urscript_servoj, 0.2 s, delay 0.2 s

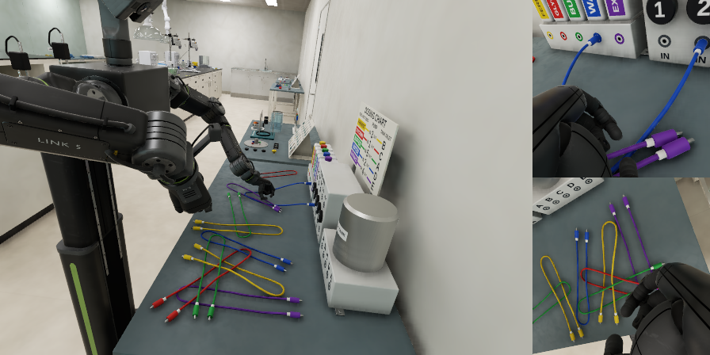R joints 26 110 -34 129 138 -57 73, 328 -253 364, -24 92 -32, 43 -19 -88, 11, tips 14 23 91, 15 56 92, 5 37 62, -8 34 55, -18 33 50. L joints 44 64 -91 105 0 -55 146, 474 325 39, 35 -28 -89, -63 -78 0, 10, tips 14 -23 91, 14 -56 91, 5 -37 62, -8 -34 56, -18 -32 50. Torso joints 877. Base. Camera 470 -755 628, -1 91 -41, 99 6 9
servoj([0.4518, 1.9191, -0.5893, 2.2507, 2.4139, -0.9917, 1.2784]) # right
rq_move(221) # right
set_thumb([0.014, 0.023, 0.091]) # right
set_index([0.015, 0.056, 0.092]) # right
set_middle([0.005, 0.037, 0.062]) # right
set_ring([-0.008, 0.034, 0.055]) # right
set_little([-0.018, 0.033, 0.050]) # right
servoj([0.7623, 1.1169, -1.5966, 1.8242, -0.0086, -0.9527, 2.5464]) # left
rq_move(222) # left
set_thumb([0.014, -0.023, 0.091]) # left
set_index([0.014, -0.056, 0.091]) # left
set_middle([0.005, -0.037, 0.062]) # left
set_ring([-0.008, -0.034, 0.056]) # left
set_little([-0.018, -0.032, 0.050]) # left
set_torso([0.877])
set_base([0.000, 0.000, 0.0000])

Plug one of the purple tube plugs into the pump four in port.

servoj([0.4505, 1.9176, -0.5881, 2.2494, 2.4133, -0.9926, 1.2791]) # right
set_thumb([0.015, 0.023, 0.090]) # right
set_index([0.015, 0.055, 0.092]) # right
set_ring([-0.009, 0.034, 0.055]) # right
set_little([-0.018, 0.033, 0.051]) # right
servoj([0.7647, 1.0533, -1.5902, 1.7642, 0.0017, -0.9570, 2.5367]) # left
rq_move(243) # left
set_thumb([0.015, -0.029, 0.089]) # left
set_index([0.015, -0.050, 0.089]) # left
set_middle([0.005, -0.037, 0.060]) # left
set_ring([-0.008, -0.034, 0.054]) # left
set_little([-0.018, -0.033, 0.049]) # left
set_base([0.000, 0.000, -0.0001])
